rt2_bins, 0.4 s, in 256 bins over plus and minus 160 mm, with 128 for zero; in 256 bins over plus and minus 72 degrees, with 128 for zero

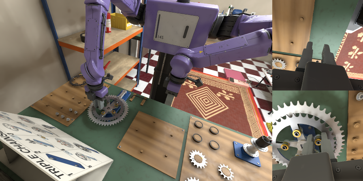R 518 -223 59, 0 0 -100, 1 -100 0, 18. L 374 87 127, 0 0 -100, -100 -1 0, 24. Base. Camera 840 99 546, -70 -28 -65, -43 90 8

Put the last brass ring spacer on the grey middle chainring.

0 124 126 131 128 128 129 169 128 128 128 128 128 128 190 128 128 128
